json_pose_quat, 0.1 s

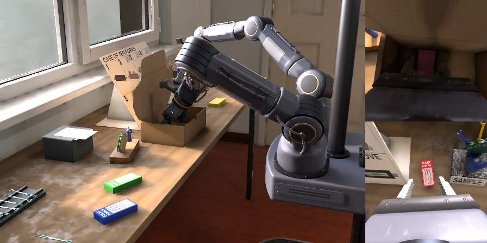R 686 -482 92, 49 9 -87, 18 -98 0, 66. L 557 33 24, 57 1 -82, 0 -100 -1, 56. Base. Camera -42 1397 553, 34 -89 -32, -94 -35 -1
{"right": {"position": [0.686, -0.482, 0.092], "rotation": [0.022, -0.963, -0.086, -0.256], "gripper": 0.066}, "left": {"position": [0.557, 0.033, 0.024], "rotation": [0.003, -0.954, 0.000, -0.300], "gripper": 0.056}, "base": [0.000, 0.000, 0.000]}

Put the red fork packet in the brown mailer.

{"right": {"position": [0.703, -0.482, 0.062], "rotation": [0.029, -0.960, -0.105, -0.257]}}
